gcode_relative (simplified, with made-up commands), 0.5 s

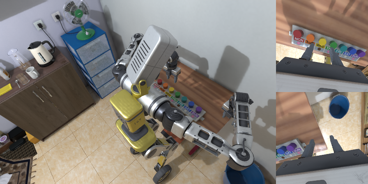R 369 -361 111, 0 0 -100, -10 -100 0, 51. L 349 78 141, 0 -1 -100, 13 -99 1, 52. Base. Camera -236 -494 1047, 29 56 -78, 78 -61 -15

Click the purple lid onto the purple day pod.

T2 G91 G1 X1.1 Y110.1 Z0.7
